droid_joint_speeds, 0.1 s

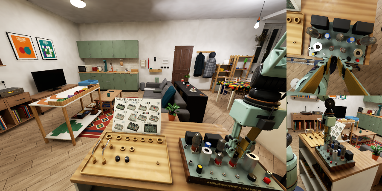R joints 54 -2 132 3 50 -31, 284 -322 1085, 3 2 -100, -42 -91 -3, 28. Torso joints 15. Base. Head -17 20. Camera 69 184 1485, 90 -27 -34, -29 -96 0

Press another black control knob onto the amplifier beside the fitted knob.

[0.24, 0.29, 0.26, 0.00, -0.54, -0.24, 1.00, 0.000, 0.000, 0.000, 0.00, 0.00, 0.00]
